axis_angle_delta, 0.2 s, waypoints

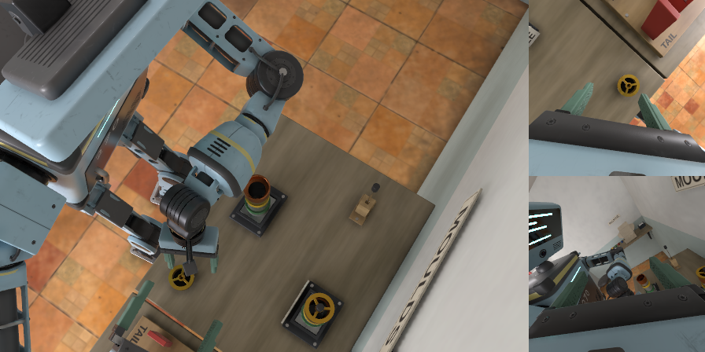R 392 -283 441, 8 99 -7, 90 -10 -44, 110. L 313 -184 99, 9 -34 -94, -96 -29 1, 81. Camera 539 -296 1268, -13 29 -95, 92 39 -1

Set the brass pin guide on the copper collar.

right position: 0.0 0.0 0.0
left position: -2.1 -2.0 -2.4; rotation: -0.03 0.04 -1.00 5.2
